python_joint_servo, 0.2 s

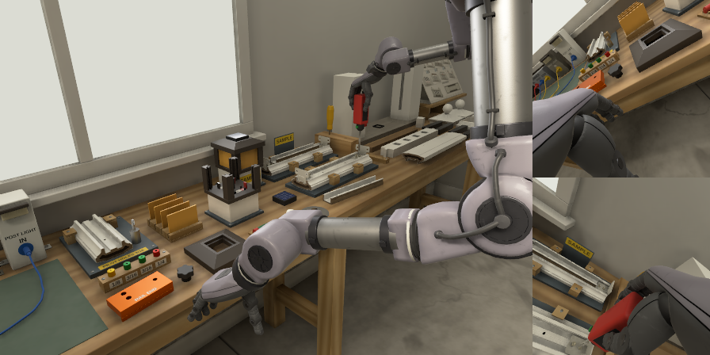R joints -21 64 108 29 -52 53, 430 -549 972, -1 0 -100, 92 -40 0, 36, tips 18 22 124, 23 73 126, 5 73 126, -13 70 121, -32 67 110. L joints -19 14 95 13 -38 2, 356 355 745, 0 0 -100, -100 0 0, 96, tips 15 12 123, 26 -105 124, 5 -106 125, -16 -106 122, -40 -102 103. Torso joints 548. Base. Camera -19 795 1264, 50 -78 -37, -85 -53 -4
right.servo_j([-0.363, 1.110, 1.892, 0.512, -0.916, 0.928])
right.gripper.move(0.036)
right.move_thumb(0.018, 0.022, 0.124)
right.move_index(0.023, 0.073, 0.126)
right.move_middle(0.005, 0.073, 0.126)
right.move_ring(-0.013, 0.070, 0.121)
right.move_little(-0.032, 0.067, 0.110)
left.servo_j([-0.336, 0.245, 1.654, 0.218, -0.670, 0.033])
left.gripper.move(0.096)
left.move_thumb(0.015, 0.012, 0.123)
left.move_index(0.026, -0.105, 0.124)
left.move_middle(0.005, -0.106, 0.125)
left.move_ring(-0.016, -0.106, 0.122)
left.move_little(-0.040, -0.102, 0.103)
torso.move(0.548)
base.move(0.000, 0.000, 0.000)

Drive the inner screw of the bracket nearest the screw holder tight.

right.servo_j([-0.275, 0.989, 1.913, 0.399, -1.100, 0.993])
right.gripper.move(0.021)
right.move_thumb(0.022, 0.053, 0.113)
right.move_index(0.021, 0.053, 0.120)
right.move_middle(0.005, 0.064, 0.123)
right.move_ring(-0.013, 0.066, 0.120)
left.servo_j([-0.335, 0.243, 1.654, 0.217, -0.670, 0.033])
